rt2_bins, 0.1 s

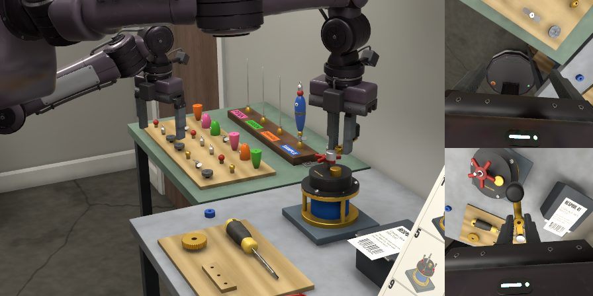R 433 -522 204, 1 3 -100, 10 -99 -3, 17. L 442 -40 132, 0 0 -100, 0 -100 0, 110. Base. Camera -629 -1207 693, 69 63 -36, 67 -75 -4

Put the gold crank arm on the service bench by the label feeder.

0 118 124 122 130 129 88 255 128 128 128 128 128 128 0 128 128 128
